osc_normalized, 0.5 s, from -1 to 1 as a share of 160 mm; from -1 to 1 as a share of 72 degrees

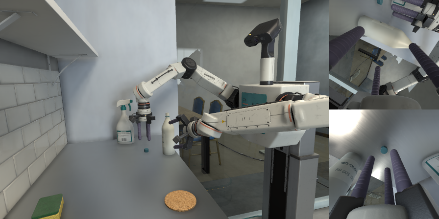R 680 -120 79, -1 0 -100, 100 -3 -1, 45. L 536 19 124, 23 -91 -36, 56 -18 81, 116. Camera 787 852 382, -21 -96 -16, -97 22 -4

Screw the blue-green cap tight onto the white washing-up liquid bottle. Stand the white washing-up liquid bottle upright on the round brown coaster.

[-0.005, 0.001, -0.124, 0.004, -0.003, 0.014, 0.22, 0.012, -0.082, -0.078, 0.000, 0.000, 0.000, -1.00]
